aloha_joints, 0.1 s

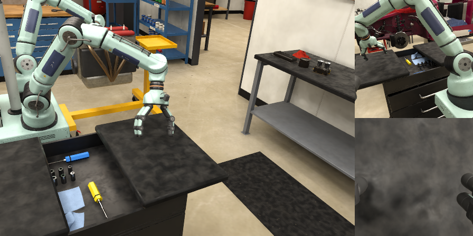R joints 14 18 -19 87 -67 80 140, 449 -689 1072, -21 -45 -87, -97 1 23, 129, tips 0 -77 177, 15 75 178, -15 75 178. L joints 7 14 8 109 18 117 -70, 410 46 1287, -38 -92 -7, -93 38 -1, 152, tips 0 92 177, 15 -91 178, -15 -91 178. Torso joints 491. Camera -62 -1660 1748, 47 74 -48, 86 -50 8
[0.129, 0.247, 0.146, 1.894, 0.313, 2.035, -1.216, 1.00, 0.000, 0.092, 0.177, 0.015, -0.091, 0.178, -0.015, -0.091, 0.178, 0.243, 0.322, -0.340, 1.520, -1.172, 1.391, 2.449, 0.85, 0.000, -0.077, 0.177, 0.015, 0.075, 0.178, -0.015, 0.075, 0.178, 0.491]

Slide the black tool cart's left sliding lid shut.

[0.129, 0.248, 0.146, 1.892, 0.311, 2.037, -1.216, 1.00, 0.000, 0.092, 0.177, 0.015, -0.091, 0.178, -0.015, -0.091, 0.178, 0.208, 0.440, -0.334, 1.357, -1.166, 1.488, 2.397, 0.85, 0.000, -0.077, 0.177, 0.015, 0.075, 0.178, -0.015, 0.075, 0.178, 0.491]
